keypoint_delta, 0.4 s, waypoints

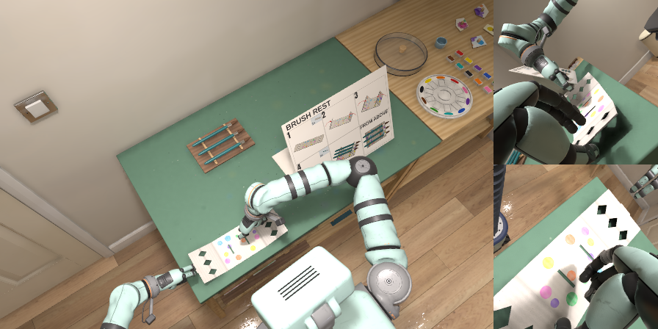R -16 1226 388, 29 94 18, -80 34 -50, 30, tips 13 10 91, 13 69 92, 5 36 62. L -224 1229 238, 38 90 24, -76 44 -48, 24, tips 13 -22 104, 18 -58 105, 3 -59 105. Base. Camera 1285, -3 89 45, 100 4 0

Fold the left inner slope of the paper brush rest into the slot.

R500500500504499502497502498t500499500i500500500m500501499 L500500500504498502497503498t500500500i500501500m500502500 B500500500
